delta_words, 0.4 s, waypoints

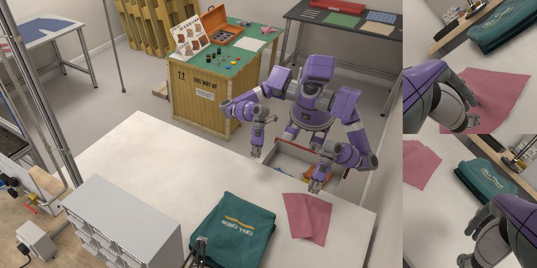R 280 1154 1137, -1 100 -5, -24 -5 -97, 31, tips 15 24 124, 21 70 125, 4 70 125, -12 71 122. L 522 1205 937, -13 97 -20, 52 24 82, 11, tips 15 -34 125, 21 -60 126, 4 -60 126, -13 -61 122. Base. Camera 2067, -1 67 75, 100 2 0

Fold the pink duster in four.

R right 0 close 1t500500500m500500500r500500500 L right 28 up 9 near 4 tipaway 1 ccw 7 tipright 1 open 16t500507500i500492500m500492500r500493500 B500500500
